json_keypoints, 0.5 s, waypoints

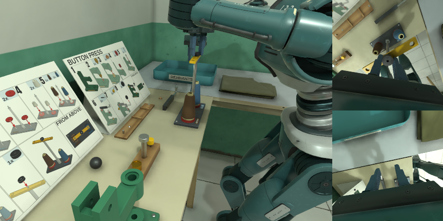R 419 -399 180, 0 0 -100, -100 -1 0, 39. L 365 -118 274, 0 0 -100, -72 -70 0, 28. Base. Camera 236 730 445, 25 -86 -45, -96 -29 3
{"right": {"points": [419.5, -398.9, 300.1, 448.7, -398.9, 180.1, 390.1, -399.6, 180.1]}, "left": {"points": [365.8, -117.9, 394.2, 348.1, -134.5, 274.3, 382.5, -100.9, 274.2]}, "base": [0.0, 0.0, 0.000]}

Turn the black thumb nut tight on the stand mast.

{"right": {"points": [420.1, -399.1, 300.2, 449.3, -399.3, 180.2, 390.7, -400.3, 180.2]}, "left": {"points": [366.2, -118.0, 393.9, 356.2, -120.2, 274.0, 375.5, -115.0, 273.9]}, "base": [-0.4, 0.2, 0.000]}
